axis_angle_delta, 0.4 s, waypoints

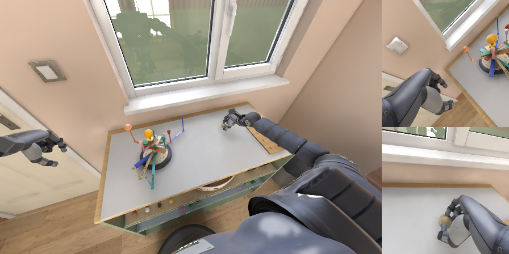R 544 -465 49, 26 39 -88, 84 -55 1, 10, tips 18 28 107, 18 63 108, 7 45 66, -10 42 58, -22 41 53. L 501 252 270, 2 -1 -100, -94 33 -2, 20, tips 15 -22 125, 15 -72 126, 6 -43 74, -10 -40 66, -21 -39 60. Base. Head -26 46. Camera 123 -35 624, 63 -30 -72, -43 -90 0

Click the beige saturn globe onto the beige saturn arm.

right position: 0.0 -0.1 -1.3; rotation: 0.81 -0.58 0.05 7.0; gripper: 0.6; thumb: 0.0 0.2 -0.1; index: 0.1 -0.5 -0.2; middle: 0.0 0.0 0.0; ring: 0.0 0.0 0.0; little: 0.0 0.0 0.0
left position: 0.0 0.0 0.0; gripper: 2.0; thumb: 0.0 0.1 0.0; index: 0.0 0.0 0.0; middle: 0.0 0.0 0.0; ring: 0.0 0.0 0.0; little: 0.0 0.0 0.0
head: -0.2 0.0
